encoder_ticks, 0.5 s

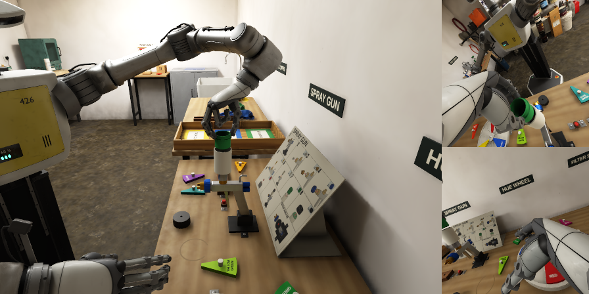R joints 37 52 -41 98 -87 27 -150, 616 -61 200, -8 84 -53, 97 18 13, 104, tips 9 -10 133, 25 112 135, 7 113 135, -11 113 131. L joints 104 66 -94 78 148 -99 -103, 603 306 343, 0 0 -100, 73 69 0, 40, tips 14 -22 134, 26 -78 135, 6 -78 135, -12 -47 60. Torso joints 708. Base. Camera 938 -295 596, -45 80 -40, 87 49 -1
2473,2636,1580,3168,1058,2361,346,104,9,-10,133,25,112,135,7,113,135,-11,113,131,3227,2795,979,2935,3735,926,871,40,14,-22,134,26,-78,135,6,-78,135,-12,-47,60,708,0,0,2048

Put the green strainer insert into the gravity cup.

2473,2636,1580,3168,1058,2361,346,104,9,-10,133,25,112,135,7,113,135,-11,113,131,3209,2796,981,2946,3725,943,866,26,14,-34,132,25,-72,134,6,-73,134,-11,-46,60,708,0,0,2048
